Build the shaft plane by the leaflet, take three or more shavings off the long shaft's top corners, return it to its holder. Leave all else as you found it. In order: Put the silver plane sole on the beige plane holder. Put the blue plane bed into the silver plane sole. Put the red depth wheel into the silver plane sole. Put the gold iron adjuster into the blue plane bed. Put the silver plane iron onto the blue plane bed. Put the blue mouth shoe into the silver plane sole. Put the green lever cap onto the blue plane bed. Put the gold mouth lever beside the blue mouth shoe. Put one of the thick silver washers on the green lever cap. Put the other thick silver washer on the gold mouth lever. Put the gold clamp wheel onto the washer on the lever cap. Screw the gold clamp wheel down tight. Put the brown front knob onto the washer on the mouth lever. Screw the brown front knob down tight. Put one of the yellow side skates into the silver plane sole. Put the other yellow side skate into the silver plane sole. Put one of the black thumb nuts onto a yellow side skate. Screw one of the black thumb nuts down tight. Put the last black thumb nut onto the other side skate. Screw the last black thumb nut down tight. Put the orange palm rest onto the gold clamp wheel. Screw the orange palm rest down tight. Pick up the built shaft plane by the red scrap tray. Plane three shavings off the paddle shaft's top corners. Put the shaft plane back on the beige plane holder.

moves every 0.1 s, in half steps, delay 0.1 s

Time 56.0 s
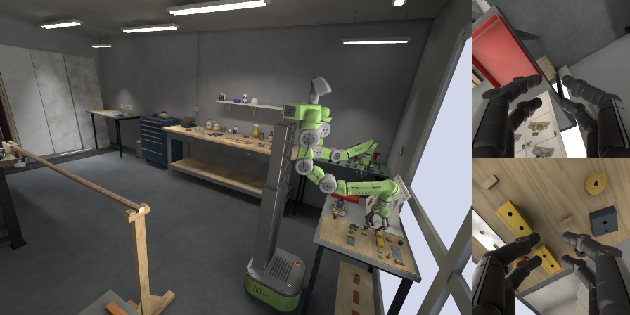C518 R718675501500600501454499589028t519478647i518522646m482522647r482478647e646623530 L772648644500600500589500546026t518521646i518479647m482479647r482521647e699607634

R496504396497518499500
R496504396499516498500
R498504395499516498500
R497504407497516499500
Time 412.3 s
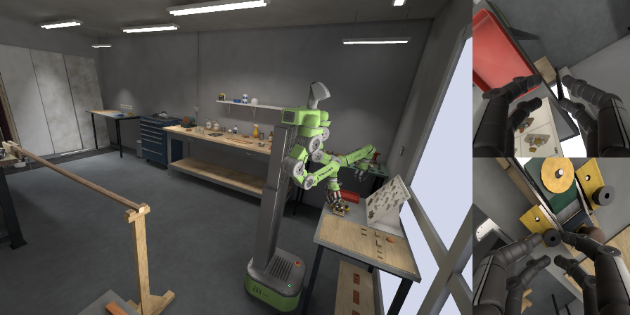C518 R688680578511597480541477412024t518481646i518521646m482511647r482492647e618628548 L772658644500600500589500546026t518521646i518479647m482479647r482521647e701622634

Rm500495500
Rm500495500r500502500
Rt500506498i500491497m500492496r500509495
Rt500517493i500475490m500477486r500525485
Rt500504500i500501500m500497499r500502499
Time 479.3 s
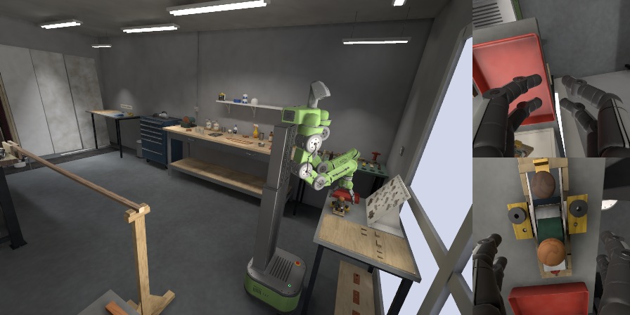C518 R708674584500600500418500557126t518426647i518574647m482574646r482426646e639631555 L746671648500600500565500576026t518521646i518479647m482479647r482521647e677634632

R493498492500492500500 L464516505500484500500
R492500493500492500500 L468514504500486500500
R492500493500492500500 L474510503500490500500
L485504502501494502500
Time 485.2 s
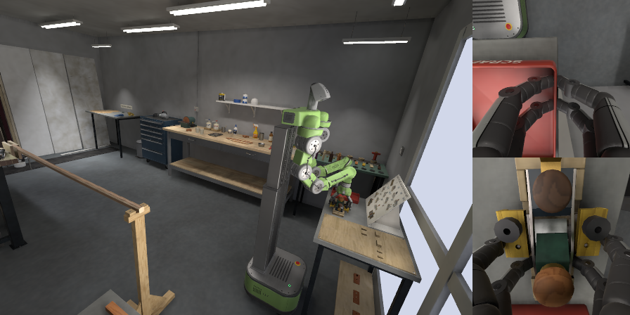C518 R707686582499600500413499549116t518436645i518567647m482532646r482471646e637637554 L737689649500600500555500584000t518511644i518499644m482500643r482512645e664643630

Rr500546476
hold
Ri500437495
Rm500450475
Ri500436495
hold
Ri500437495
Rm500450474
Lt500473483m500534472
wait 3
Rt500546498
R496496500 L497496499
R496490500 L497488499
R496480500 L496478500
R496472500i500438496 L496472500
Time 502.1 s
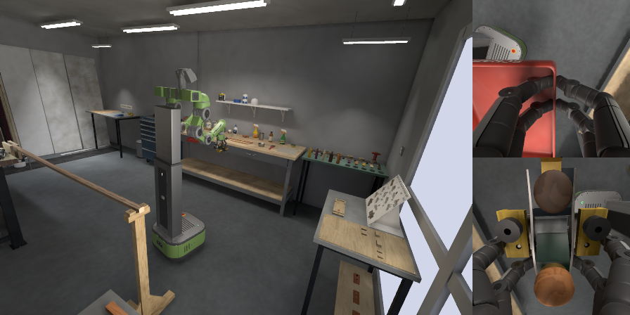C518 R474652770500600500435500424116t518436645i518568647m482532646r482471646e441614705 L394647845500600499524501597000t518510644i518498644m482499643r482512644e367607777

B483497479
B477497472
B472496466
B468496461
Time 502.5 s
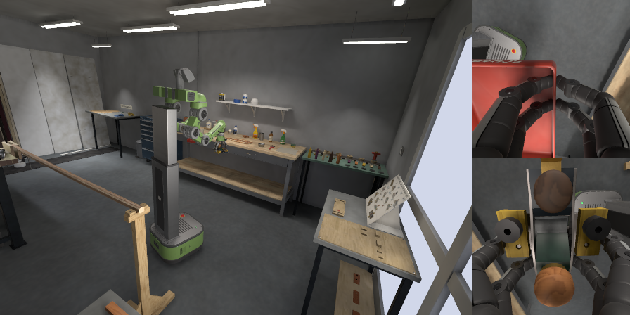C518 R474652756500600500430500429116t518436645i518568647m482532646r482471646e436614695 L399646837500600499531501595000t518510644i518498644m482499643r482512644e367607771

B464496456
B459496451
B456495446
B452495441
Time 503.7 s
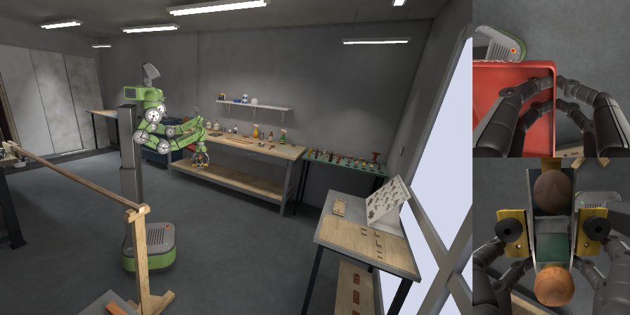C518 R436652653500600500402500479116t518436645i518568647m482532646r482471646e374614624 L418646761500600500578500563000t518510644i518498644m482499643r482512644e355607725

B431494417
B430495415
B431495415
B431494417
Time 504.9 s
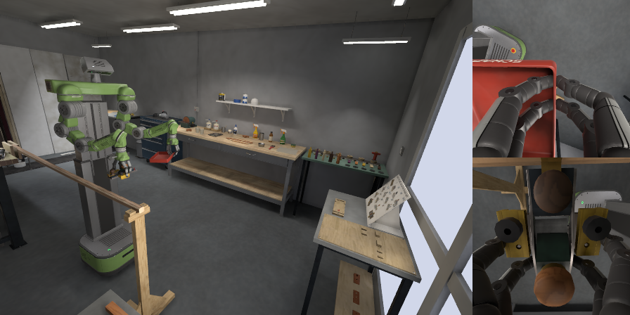C518 R316652579500600501414500550116t518436645i518568647m482532646r482471646e251614600 L376646671500600500600500494000t518510644i518498644m482499643r482512644e306607687

B449495438
B453495443
B456495447
B460495452
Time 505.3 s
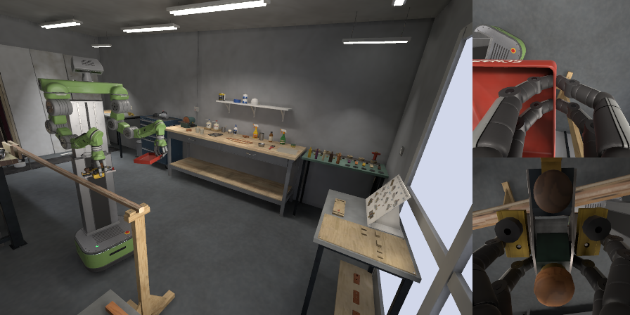C518 R280652577500600500425500566116t518436645i518568647m482532646r482471646e219614609 L356646656500600500597500475000t518510644i518498644m482499643r482512644e290607684

B465495457
B470496462
B474497468
B478497474
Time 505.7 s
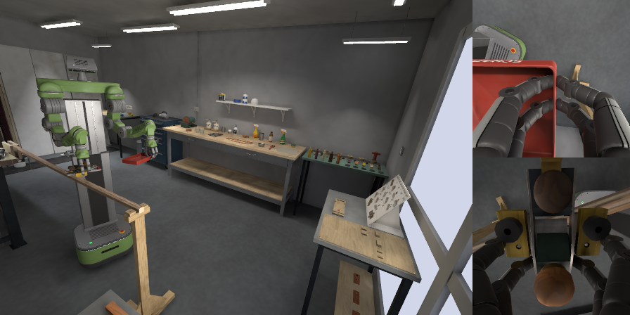C518 R256652578500600500434500575116t518436645i518568647m482532646r482471646e198614619 L341646647500600500593500463000t518510644i518498644m482499643r482512644e279607683

B483498480
L499498504 B489498486
B494499492
hold
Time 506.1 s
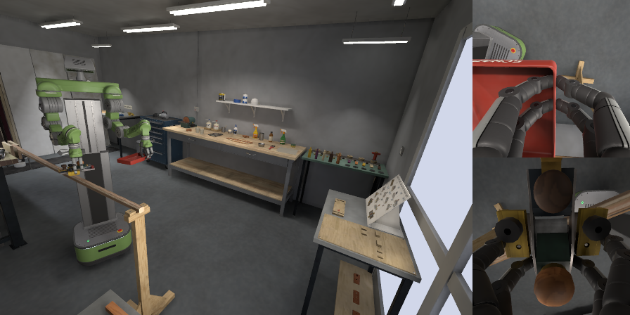C518 R245652581500600500438500578116t518436645i518568647m482532646r482471646e189614625 L335646644500600500591500458000t518510644i518498644m482499643r482512644e273607684

hold
hold
hold
hold
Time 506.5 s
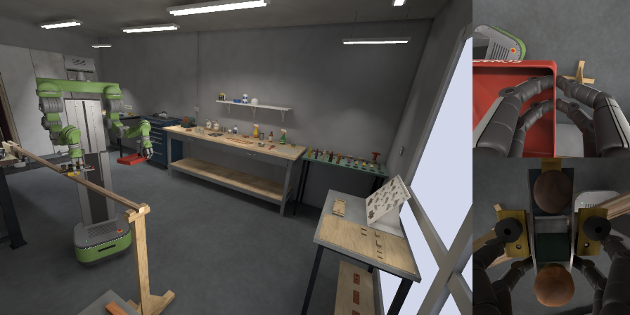C518 R246652580500600500438500578116t518436645i518568647m482532646r482471646e188614625 L335647644500600500591500458000t518510644i518498644m482499643r482512644e273607684

hold
hold
hold
hold
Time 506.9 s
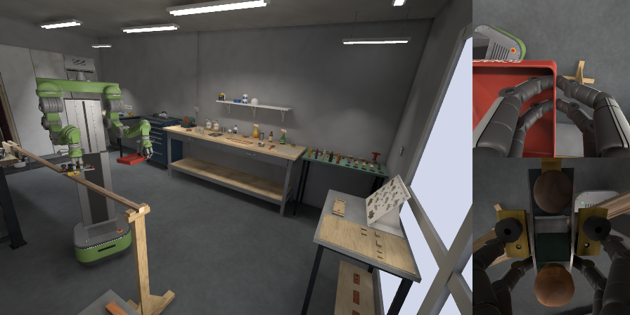C518 R245652581500600500438500578116t518436645i518568647m482532646r482471646e188614626 L335646644500600500591500458000t518510644i518498644m482499643r482512644e273607684

R499498502
hold
hold
hold
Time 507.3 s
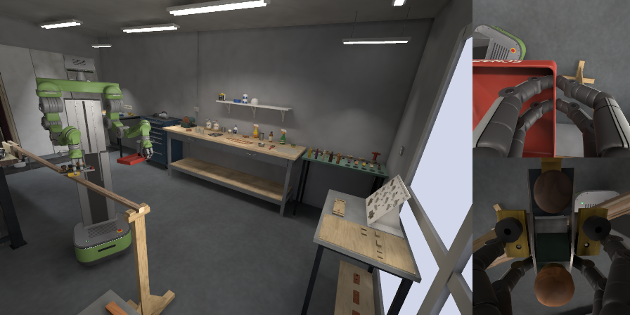C518 R246653580500600500438500578116t518436645i518568647m482532646r482471646e188615626 L335646644500600500591500458000t518510644i518498644m482499643r482512644e273607684

hold
hold
hold
hold
hold
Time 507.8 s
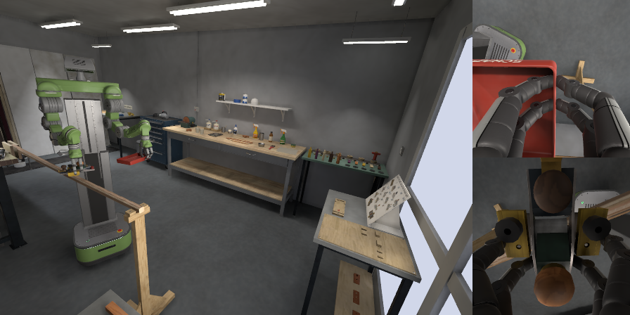C518 R245653580500600500438500578116t518436645i518568647m482532646r482471646e188615626 L335646644500600500591500458000t518510644i518498644m482499643r482512644e273607684

hold
hold
hold
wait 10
B499501499
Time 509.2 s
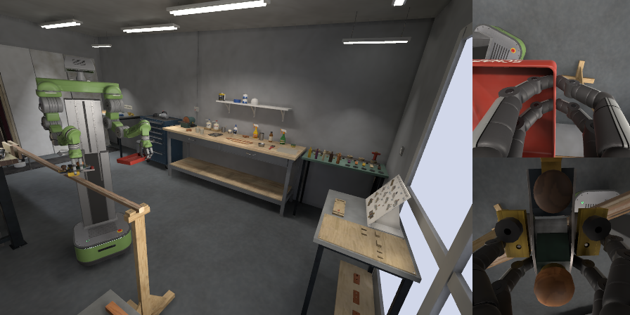C518 R245653580500600500438500578116t518436645i518568647m482532646r482471646e188615626 L335646644500600500591500458000t518510644i518498644m482499643r482512644e273607684

B497502497
B496503496
B495504496
B494504495
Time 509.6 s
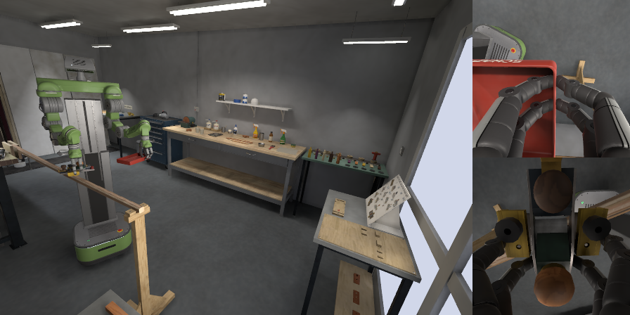C518 R245653581500600500439500579116t518436645i518568647m482532646r482471646e187615627 L334646644500600500590500457000t518510644i518498644m482499643r482512644e273607685

B494505494
B493505494
R499490502 B493506494
B492506493
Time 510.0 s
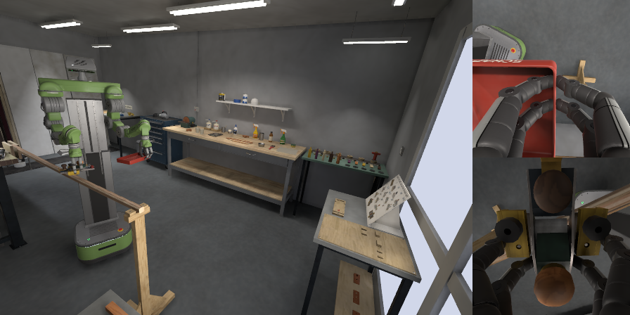C518 R243653585500600500440500580116t518436645i518568647m482532646r482471646e186615631 L334646646500600500590500456000t518510644i518498644m482499643r482512644e273607687

B492506492
B492506492
Lt500474484i500537467 B492507493
B492506493
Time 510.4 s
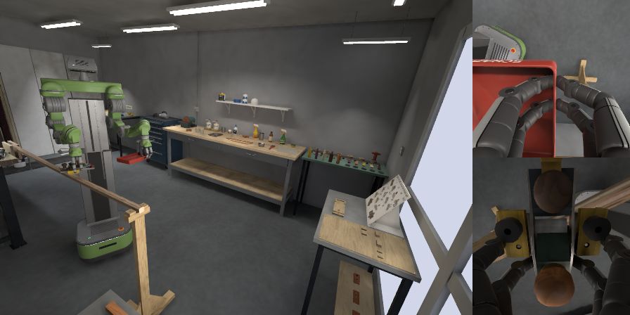C518 R240653588500600500442500581116t518436645i518568647m482532646r482471646e185615636 L333646647500600500589500453000t518510644i518498644m482499643r482512644e273607690

B493505493
B494505494
B494505495
B495504496
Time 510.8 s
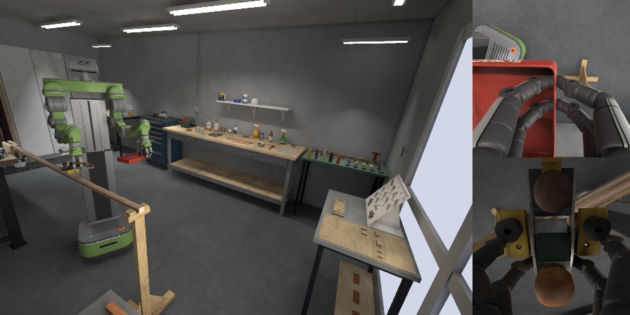C518 R239653591500600500443500582116t518436645i518568647m482532646r482471646e184615640 L332646649500600500588500452000t518510644i518498644m482499643r482512644e273607692

B496503496
B497503497
B498502498
hold
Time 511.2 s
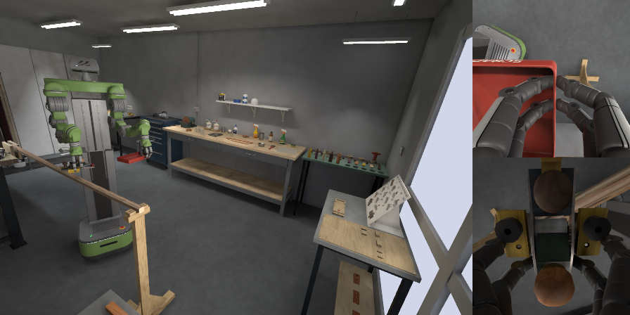C518 R238653593500600500444500583116t518436645i518568647m482532646r482471646e184615643 L332646649500600500587500451000t518510644i518498644m482499643r482512644e273607694

hold
hold
R496498502
E500493
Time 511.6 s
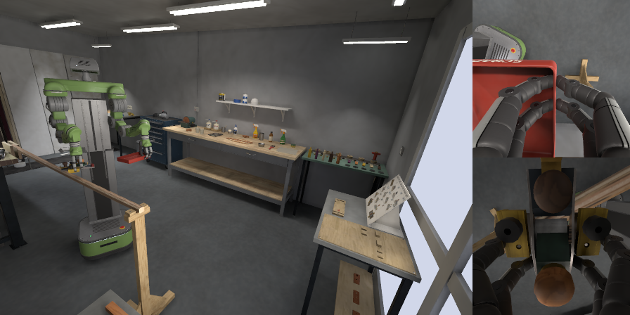C518 R238653593500600500444500583116t518436645i518568647m482532646r482471646e184615643 L332646649500600500587500451000t518510644i518498644m482499643r482512644e273607694

E500481
E500473
E500478
hold
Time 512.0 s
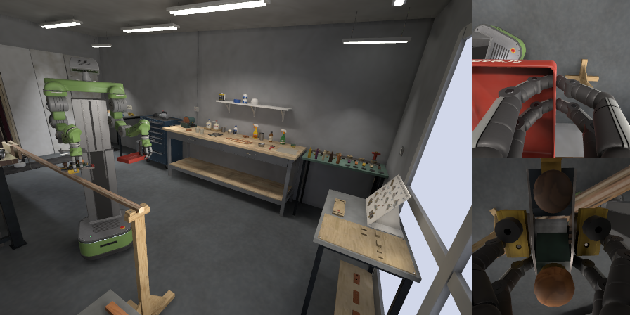C518 R238654593500600500444500583116t518436645i518568647m482532646r482471646e183616643 L332646649500600500587500451000t518510644i518498644m482499643r482512644e273607694

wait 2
Li500536467m500534472
Lt500475484i500536468r500460470
Lt500476484i500535468m500533472r500461470
Lt500475484i500536468
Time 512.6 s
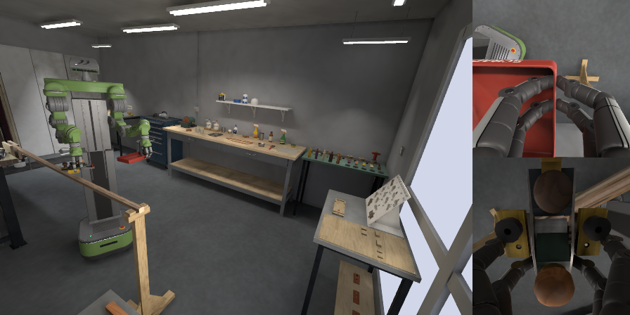C518 R238654593500600500444500583116t518436645i518568647m482532646r482471646e183616643 L332646649500600500587500451000t518511644i518499643m482499643r482512644e273607694

Lm500534472r500461471
Lt500476484i500535468m500534472r500462471
Lt500475485i500536469m500535471r500461471
hold
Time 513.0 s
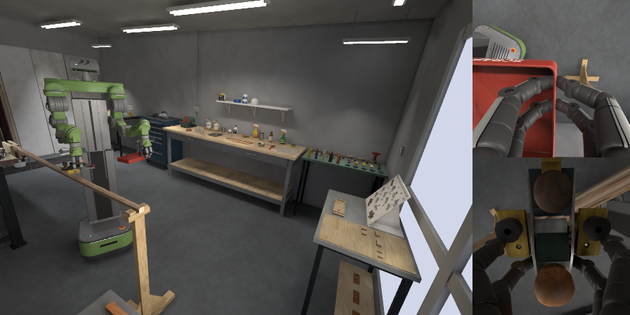C518 R238654593500600500444500583116t518436645i518568647m482532646r482471646e183616643 L332646649500600500587500451000t518511643i518499643m482499643r482511644e273607694

hold
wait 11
R494488491500508500500 L492502494
R490486479500518500500e506486487 L486508486
R485486468500528500500e507480483 L482510481
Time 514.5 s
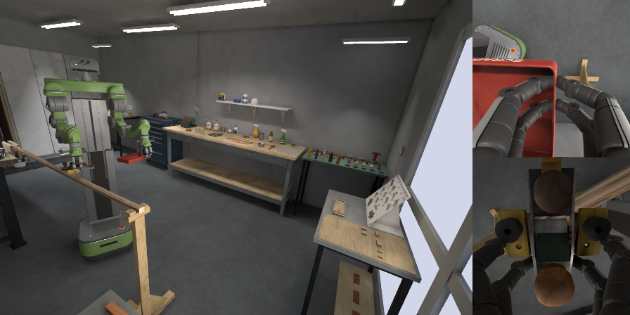C518 R237654592500600500446500584116t518436645i518568647m482532646r482471646e184616643 L331647649500600500587500451000t518511643i518499643m482499643r482511644e273607694

R482486462500534500500e508480481 L481512478500502500500
R480484458498534499500e506480480 L478516476e496504492
R480482458498534499500e507482478 L474518471499502502500e496506492
R481484461500534500500e509486475 L472518469e497514491
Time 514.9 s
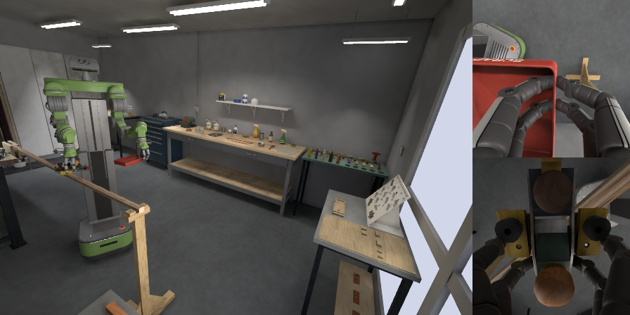C518 R234653584501600501468500595116t518436645i518568647m482532646r482471646e185613639 L328650643500600500587500450000t518511643i518499643m482499643r482511644e272609693

R481484461500536500500 L473518468497502501500e497512491
R482480459497536501500e507492483 L473518468t500474486m501536470e497512486
R482482459497534501500e511492469 L473520468500502500500e501506491
R482484459500534500500 L473518468
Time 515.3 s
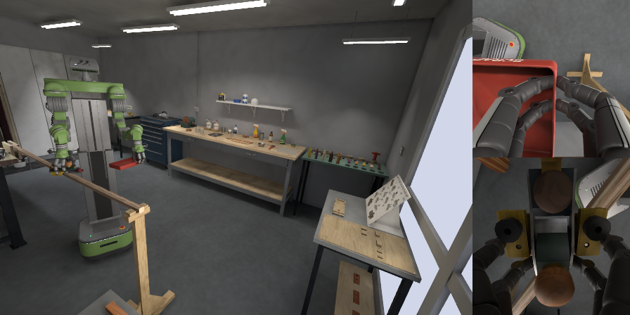C518 R230652574501600500494500600116t518436645i518568647m482532646r482471646e186611634 L322655635500600500586500449000t518511643i518499643m482499643r482511644e271612691

R482482459500534500500 L473518468499502502500
R483484460500534500500e506478470 L475518469
R483484460500534500500 L476518472
R482482462500534500500 L479514477497502501500
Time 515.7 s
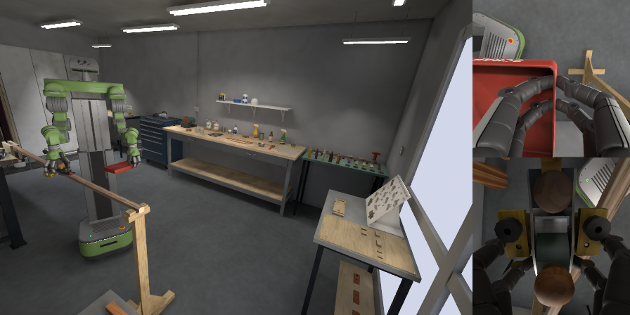C518 R227652564501600501521499598116t518436645i518568647m482532646r482471646e187610628 L317660627500600500585500448000t518511644i518499643m482499643r482511644e270613688

R481482463500534500500e504490479 L482512483e502518487
R485482468498528499500 L486508486
R490484479500520500500 L488506489
R496484492499510502500 L493502496
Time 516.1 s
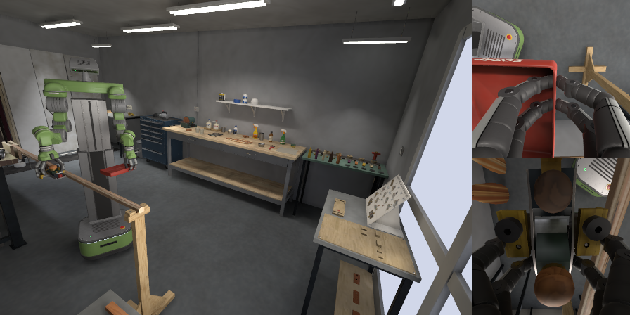C518 R223651555502600501544498590116t518436645i518568647m482532646r482471646e188608622 L313664622500600500585500447000t518511644i518499643m482499643r482511644e270616685

hold
hold
R499486504
hold
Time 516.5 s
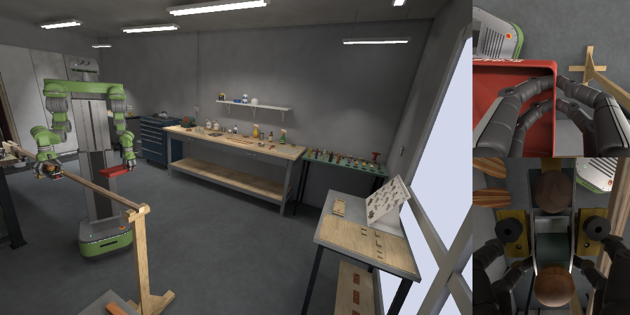C518 R222650554501600501548499588116t518436645i518568647m482532646r482471646e188608621 L312664621500600499585500447000t518511644i518499643m482499643r482511644e270617685

L498498503
hold
hold
L499496504
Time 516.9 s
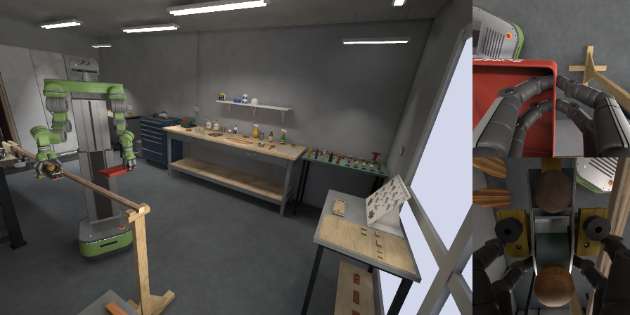C518 R222650553501600500548499588116t518436645i518568647m482532646r482471646e188608621 L312664621500600499585500447000t518511644i518499643m482499643r482511644e270617685

Li501536470m501536469
hold
hold
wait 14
R510492507508500496500 L482514498
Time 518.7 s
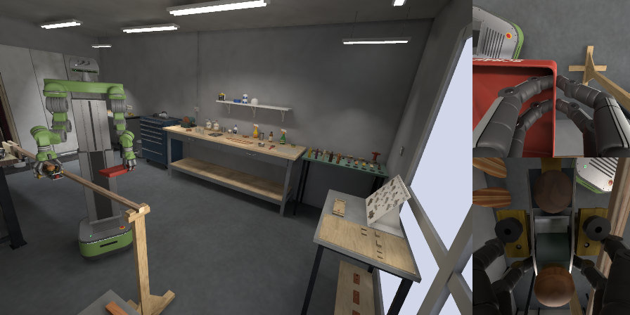C518 R222650553501600500548499588116t518436645i518568647m482532646r482471646e188608621 L312664621500600499585500447000t518511644i518498643m482499643r482511644e270617685

R522494507513500492500 L462532492
R529498507519500489500 L447548486500500500500
R534498506523500487500 L437558482
R538500508524500485500 L431562481
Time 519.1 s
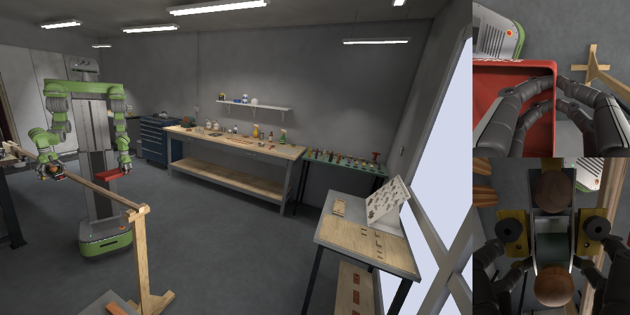C518 R228652555508599512548485587116t518436645i518568647m482532646r482471646e190607617 L303673618500600500585500447000t518511644i518498643m482499643r482511644e267620686

R539500509524500485500 L431558478
R538500511527500484500 L437544472
R539500509527500484500 L445526463
R539500509526500483500 L453512459
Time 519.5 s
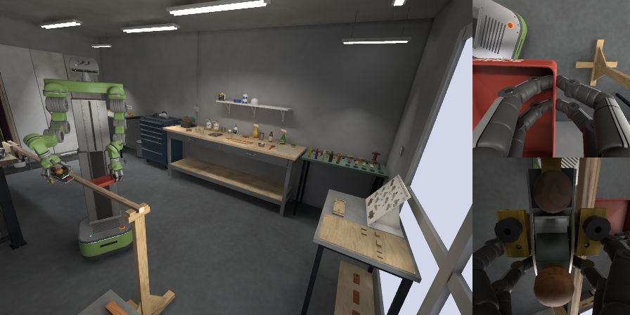C518 R237655556519593532545463582116t518436645i518568647m482532646r482471646e193605608 L289685611501600500585500447000t518511644i518498643m482499643r482511644e263625685

R539502509526500483500 L459502456
R539502509527500484500 L462498456
R538502511526500486500 L461498457
R537504513524502485500 L461498457
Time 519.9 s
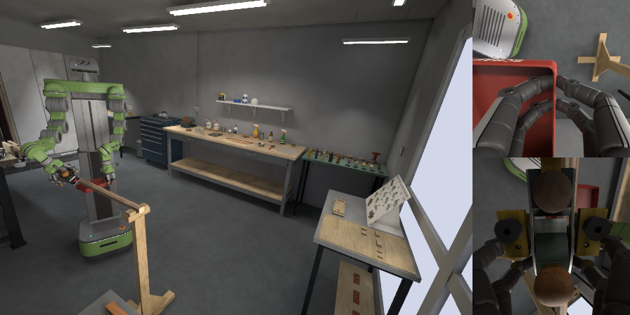C518 R246658558528582550539443572116t518436645i518567647m482532646r482471646e196604599 L280686601500600500585500447000t518511644i518498643m482499643r482511644e262625678

R537508517522502486500 L461496457
R534516525517500489500e516488479 L465496462
R530522534510500492500 L472498469
R523524537 L484496484
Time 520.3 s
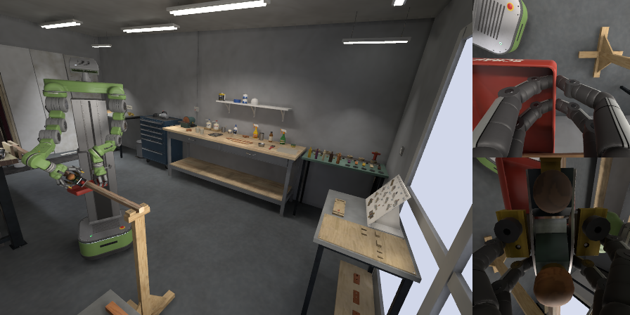C518 R254663562535571561533430563116t518436645i518567647m482532646r482471646e200602593 L272687591500600500585500447000t518510644i518498643m482499643r482511644e260623669

R517518533 L496494499499500502500
R507504522
R501494510
hold
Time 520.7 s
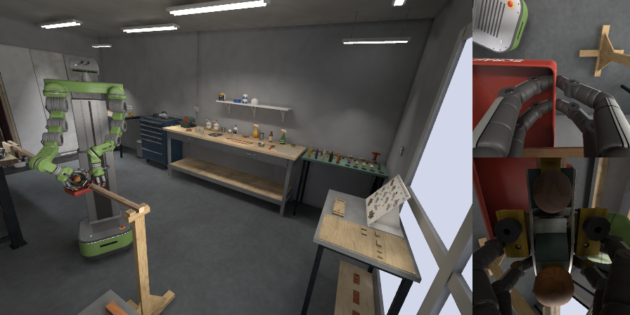C518 R257668567536570562533429562116t518436645i518567647m482532646r482471646e201607597 L271687589500600500585500447000t518510644i518498643m482499643r482511644e260622667

hold
Li501536470m501537468r501461472
hold
hold
